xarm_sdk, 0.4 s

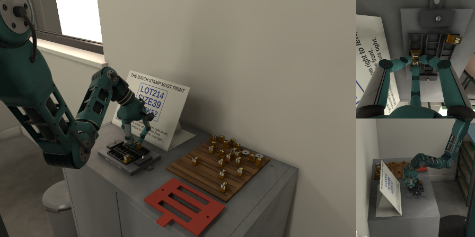R 403 253 945, 1 0 -100, -97 25 -1, 17, tips 0 -19 153, 16 9 154, -11 7 151. Base. Camera 89 -520 1426, 49 76 -43, 84 -54 0
arm.set_servo_cartesian([403.1, 252.6, 945.1, -179.5, 0.0, -104.5])
arm.set_gripper_position(99)
arm.move_thumb(0.0, -18.5, 153.2)
arm.move_index(16.4, 9.5, 153.6)
arm.move_middle(-11.4, 6.6, 151.2)
base.move(0.0, 0.0, 0.0)

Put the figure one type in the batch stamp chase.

arm.set_servo_cartesian([403.1, 252.4, 950.6, -179.5, 0.0, -104.5])
arm.set_gripper_position(135)
arm.move_thumb(0.0, -20.4, 152.2)
arm.move_index(18.6, 10.6, 153.4)
arm.move_middle(-15.8, 9.4, 152.0)
base.move(-0.2, 0.0, 0.0)
